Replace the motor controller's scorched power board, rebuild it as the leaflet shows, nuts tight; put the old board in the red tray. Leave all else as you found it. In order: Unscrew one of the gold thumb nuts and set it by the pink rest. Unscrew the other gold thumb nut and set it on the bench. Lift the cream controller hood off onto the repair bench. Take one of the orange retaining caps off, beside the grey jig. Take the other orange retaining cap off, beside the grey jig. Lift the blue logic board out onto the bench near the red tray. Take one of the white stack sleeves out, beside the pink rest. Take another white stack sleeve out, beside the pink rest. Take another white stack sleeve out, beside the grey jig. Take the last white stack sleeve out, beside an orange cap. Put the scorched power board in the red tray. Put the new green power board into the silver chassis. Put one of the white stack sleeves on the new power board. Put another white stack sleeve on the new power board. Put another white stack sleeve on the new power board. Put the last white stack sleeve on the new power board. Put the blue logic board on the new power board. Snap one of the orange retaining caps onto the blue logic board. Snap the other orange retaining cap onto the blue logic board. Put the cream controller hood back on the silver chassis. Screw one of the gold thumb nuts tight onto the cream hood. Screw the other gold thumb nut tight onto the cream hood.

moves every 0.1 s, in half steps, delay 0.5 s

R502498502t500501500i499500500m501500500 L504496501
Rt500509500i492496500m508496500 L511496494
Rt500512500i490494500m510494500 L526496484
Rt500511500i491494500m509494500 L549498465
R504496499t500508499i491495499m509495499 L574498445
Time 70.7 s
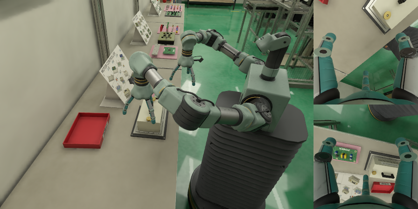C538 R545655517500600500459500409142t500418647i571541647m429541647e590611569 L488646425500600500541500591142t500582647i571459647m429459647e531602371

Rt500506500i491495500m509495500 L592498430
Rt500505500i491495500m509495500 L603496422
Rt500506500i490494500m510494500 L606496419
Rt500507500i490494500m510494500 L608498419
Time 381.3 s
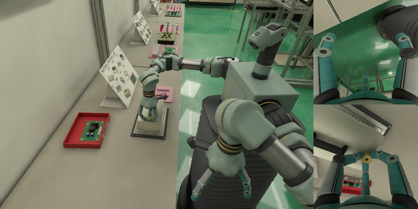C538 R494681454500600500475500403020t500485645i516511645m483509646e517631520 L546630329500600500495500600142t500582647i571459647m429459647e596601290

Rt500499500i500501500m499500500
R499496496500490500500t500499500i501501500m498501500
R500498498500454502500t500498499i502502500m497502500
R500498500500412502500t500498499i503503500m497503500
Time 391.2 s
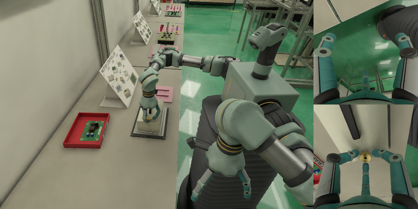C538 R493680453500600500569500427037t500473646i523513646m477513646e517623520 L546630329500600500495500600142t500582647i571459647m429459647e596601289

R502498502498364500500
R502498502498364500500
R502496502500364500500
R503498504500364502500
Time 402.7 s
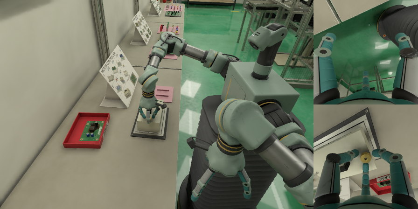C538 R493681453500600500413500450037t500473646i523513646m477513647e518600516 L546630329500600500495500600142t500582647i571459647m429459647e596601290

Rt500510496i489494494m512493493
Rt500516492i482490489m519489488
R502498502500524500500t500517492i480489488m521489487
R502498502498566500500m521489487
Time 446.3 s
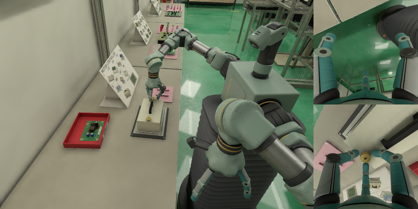C538 R499681499500600500402500481037t500473646i523513646m477513646e542605553 L546630329500600500495500600142t500582647i571459647m429459647e596601289

Rt500504500m504498500
Rt500504500i495497500m504498500
Rt500501500i498499500m501499500
Rt500508497i491495495m510494495
Rt500511495i487493492m514492492
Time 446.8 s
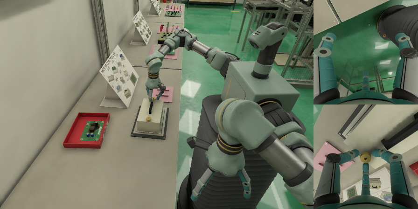C538 R499681499500600500402500481036t500474646i523513647m478513646e542605553 L546630329500600500495500600142t500582647i571459647m429459647e596601289

Rt500512495i486492492m515491492
R502496500500508500500t500513494i484491491m517490491
R502496500500544500500t500515493i482489490m519489489
R502496500500588500500t500515492i482489489
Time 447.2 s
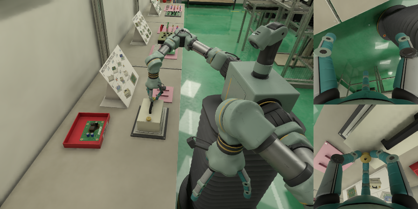C538 R499681499500600500402500481025t500480647i518510647m482510647e542605553 L546630329500600500495500600142t500582647i571459647m429459647e596601289

R502496500500620500500t500516492i481490489m519488488
R502496500500632502500t500517491i479490487m520487487
R502496500500636502500t500519490i476488485m523485485
R502496500500638502500t500521488i474487483m525483482e498512500
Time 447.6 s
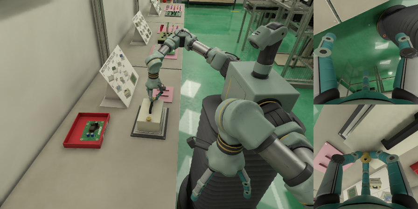C538 R499681499500600500401500483021t500482646i516509645m484509646e541605553 L546630329500600500495500600142t500582647i571459647m429459647e596601289

R502496500500638500500
R502496500500638500500
R502496500500636500500
R502496502500636500500
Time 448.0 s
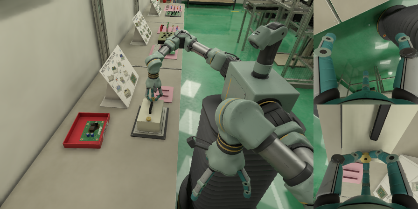C538 R499681499500600500412500547020t500482646i516508645m485510645e541608553 L546630329500600500495500600142t500582647i571459647m429459647e596601289

R502496502500636500500
R502496502500638500500
R502494502500638502500
R502496502500638502500
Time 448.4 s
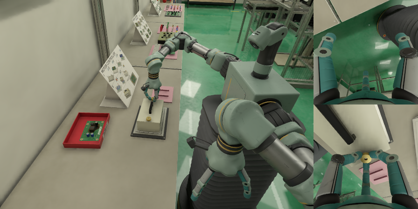C538 R499681499500600500473500596020t500482645i516508645m485510645e541610554 L546630329500600500495500600142t500582647i571459647m429459647e596601289

R502496502500638500500
R502496502500638500500i473488483
R502496502500638500500
R502494500500636500500e495514497
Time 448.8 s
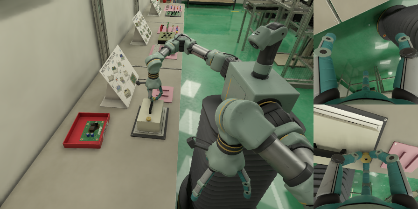C538 R499681499500600500549500587020t500482645i516508645m485510645e542614554 L546630329500600500495500600142t500582647i571459647m429459647e596601289

R502494500500636500500
R502494500500636500500
R502496500500638500500
R504494499500638500500
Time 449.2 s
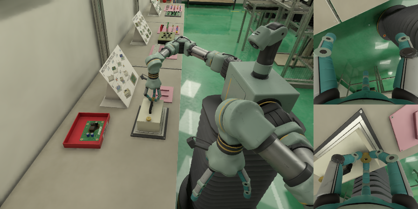C538 R498681499500600500597500525020t500482645i516509645m485510645e542617555 L546630329500600500495500600142t500582647i571459647m429459647e596601289

R504494499500638500500
R504494499500636500500
R502494500500636500500
R502494500500636500500m524482482
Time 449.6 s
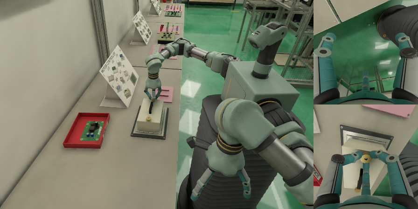C538 R498681499500600500586500448020t500482645i516509645m485510645e542620555 L545630329500600500495500600142t500582647i571459647m429459647e596600289

R502494500500638500500
R502494500500630500500
R502494500500594500500e495510495
hold
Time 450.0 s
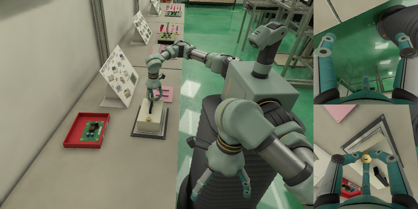C538 R498681499500600500523500403020t500482645i516509645m485510645e542624555 L545630329500600500495500600142t500582647i571459647m429459647e596600289

R502494500
hold
hold
R502496500t500516492i480491489m519487488
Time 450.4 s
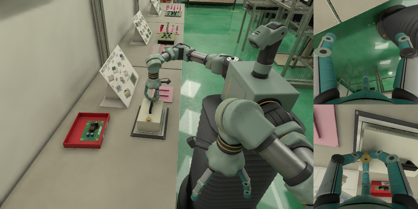C538 R499681499500600500448500415020t500482645i516509645m485509645e542629554 L546630329500600500495500600142t500582647i571459647m429459647e596600289

R502496500500498500500t500506498i493497497m507495497
Rt500499500i501500500m499500500
R502496500500490500500t500498500i502501500m498501500
R502498500500454500500t500497499i502502499m498501499
R502498500500412500500t500497499i503502499m497502499
R502498502500380502500t500495500i504503500m495503500
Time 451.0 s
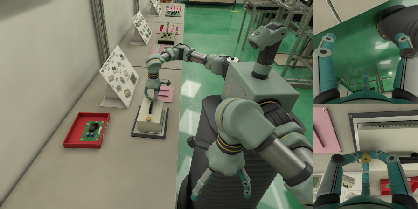C538 R499681499500600500437500422020t500482645i516509645m484509645e542629554 L546630329500600500495500600142t500582647i571459647m429459647e596601289

R504498501500368500500i504502501
R504498501500364500500t500497501i503502501m497501501
R504498501500364500500
R502498502500364500500m499500501
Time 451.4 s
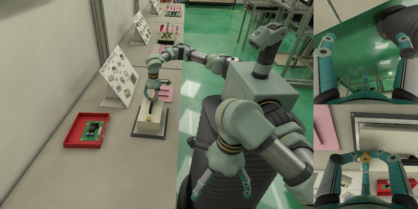C538 R498681499500600500448500414027t500478646i518510645m482511646e542629554 L546630329500600500495500600142t500582647i571459647m429459647e596601289

R502498502500364500500
R502498500500364500500
R502498500500362500500m500501500
R502498500500362500500m499503500
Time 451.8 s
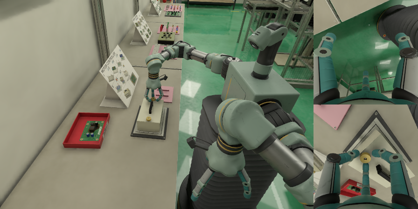C538 R499681499500600500522500402036t500474646i523513646m477513646e542625555 L546630329500600500495500600142t500582647i571459647m429459647e596601289

R502498500500362500500m498502500
R502496500500364500500m499501500
R502498502500364500500
R502496502500364502500e497472494
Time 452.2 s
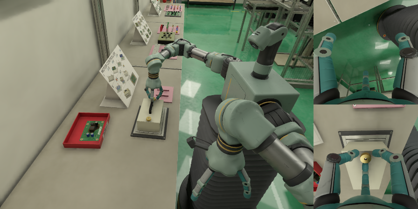C538 R499681499500600500585500447036t500473646i523513646m478511646e542621555 L546630329500600500495500600142t500582647i571459647m429459647e596601289

R502498502500364500500
R502496500498364500500
R502498500500364500500
R502498502500364500500
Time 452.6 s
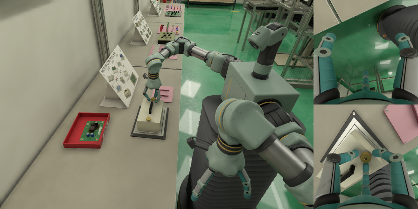C538 R499681499500600500597500524038t500473646i523513646m476514646e542618555 L546630329500600500495500600142t500582647i571459647m429459647e596601289

R502498502500364500500
R502498502500364500500
R502498500500364500500
R502498500500362500500
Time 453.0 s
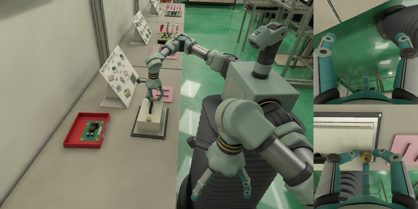C538 R499681499500600500551500586038t500473646i523513646m476514646e542614554 L546630329500600500495500600142t500582647i571459647m429459647e596601289

R500496500500362500500
R502498502500364500500
R502498502500364500500
R502498502500364500500
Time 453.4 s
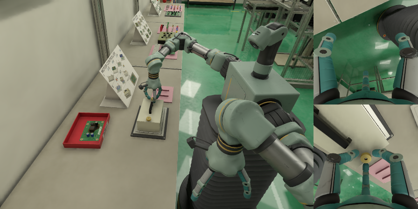C538 R499681499500600500475500597038t500473646i523513646m476514646e542611554 L546630329500600500495500600142t500582647i571459647m429459647e596601289

R502496502500370500500
R502496502500408500500
R502498502500450500500
hold
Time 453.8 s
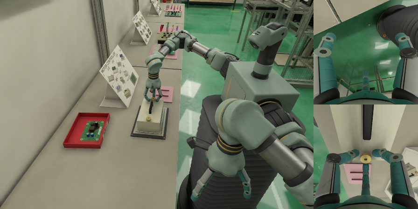C538 R499681499500600500413500549038t500473646i523513646m476514646e541608553 L546630329500600500495500600142t500582647i571459647m429459647e596601289

Ri501500501
hold
Ri502499501
Rt500504500i496497500m507496500
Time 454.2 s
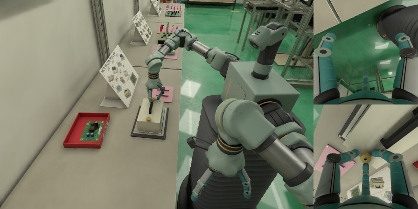C538 R499681499500600500401500484038t500473646i523513646m476514646e542606553 L546630329500600500495500600142t500582647i571459647m429459647e596601289

Rm509495500
Rt500505500i496497500m504497500
Rt500504500i496497500m504497500
Rt500504500i496497500m500500499
Rt500501500i497498499m503498499
Rt500507496i490494494m512493494
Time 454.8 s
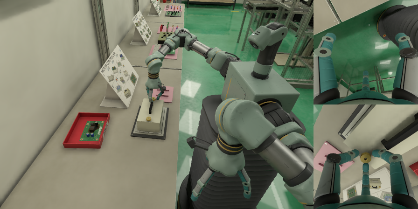C538 R499681499500600500402500481036t500474646i522513647m478513647e542606553 L546630329500600500495500600142t500582647i571459647m429459647e596601289

Rt500513493i482490489m519489489
R502498502500524500500t500515493i481489488m521488488
R502496500500566500500t500514493
R502496500500606500500t500514493i480490488m520488488e498506500
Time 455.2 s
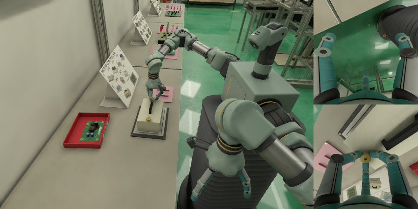C538 R499681499500600500402500481024t500480647i517510647m482510647e542606553 L546630329500600500495500600142t500582647i571459647m429459647e596601289

R502496500500628500500t500515493m520487487
R502496500500636500500m521487487
R502496500500638500500t500517491i477488485m524485484
R502496500500638500500t500519490i474486483m526484482
R502496500500636502500t500520489i474486482m527484481
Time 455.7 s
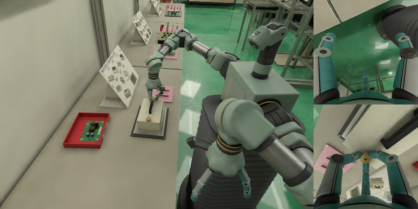C538 R499682499500600500400500493020t500482645i516508646m485510646e541606553 L546630329500600500495500600142t500582647i571459647m429459647e596601289

R504496499500636502500
R504496499500636502500
R502494500498638500500
R502494500498638500500
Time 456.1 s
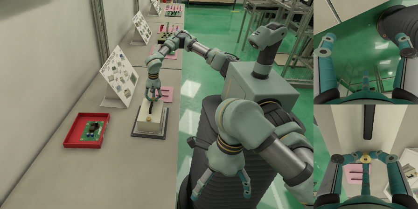C538 R498682499500600500423500564020t500482645i516509646m484509646e541608553 L546630329500600500495500600142t500582647i571459647m429459647e596601289

R502494500500638500500
R504496499500636500500
R502496500500636500500e495512497
R502494500500638500500
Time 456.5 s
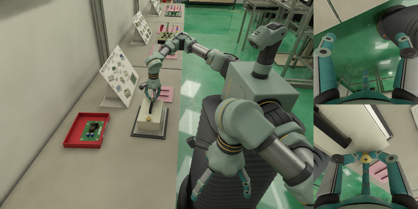C538 R498682499500600500492500600020t500482645i515509645m485510646e541611554 L546630329500600500495500600142t500582647i571459647m429459647e596601289

R502494500500638500500
R502494500500638500500
R502494500500636500500
R502494500500636500500m526483481
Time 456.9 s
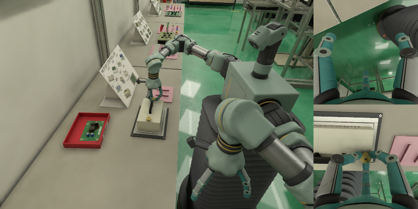C538 R499682499500600500566500575020t500482645i516508645m485510646e542615554 L546630329500600500495500600142t500582647i571459647m429459647e596601289

R502494500500638500500
R502494500500638500500
R502494500500638500500
R502494500500636500500
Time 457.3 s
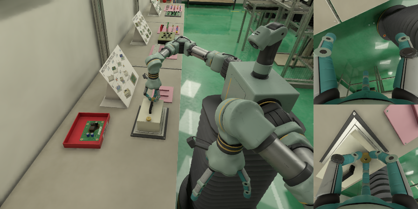C538 R499682499500600500600500505020t500482645i516508646m485510646e542618555 L546630329500600500495500600142t500582647i571459647m429459647e596601289

R502494500500636500500
R502494500500636500500
R502494500500638500500
R502494500500638500500
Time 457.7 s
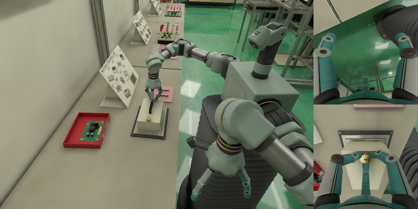C538 R499682499500600500574500432020t500482645i516508645m485509646e542622555 L546630329500600500495500600142t500582647i571459647m429459647e596601289

R502494500500614500500
R502494500500570500500
R502494500500530500500
Ri473487482
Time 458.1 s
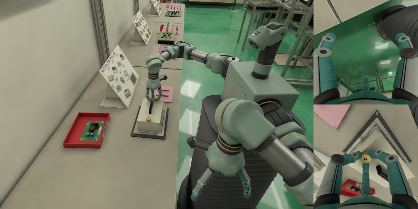C538 R499682499500600500503500400020t500482645i515508645m485509646e542626555 L546630329500600500495500600142t500582647i571459647m429459647e596601289

R502494500500502500500
hold
Rt500515493i480490488m520487487
Rt500505498i493496497m507495497
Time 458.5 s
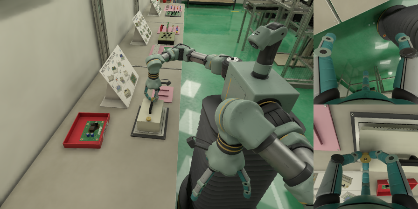C538 R499682499500600500440500420020t500482645i515508645m485509646e542630554 L546630329500600500495500600142t500582647i571459647m429459647e596601289

R502496500500498500500t500499500i501500500m500501500
Rt500498500i502501500m499501500
R502498502500490500500t500498499i502502499m498502499
R502498502500454500500t500497499i503502499m497502499
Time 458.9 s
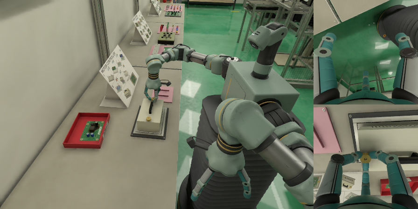C538 R499682499500600500437500422020t500482645i515509645m484509646e542630554 L546630329500600500495500600142t500582647i571459647m429459647e596601289

R502498502500412500500t500494500i505503500m495503500
R504498501500380500500t500496501i505503501
R502498502500366500500m497502501e498470500
R504498501500364500500t500499501
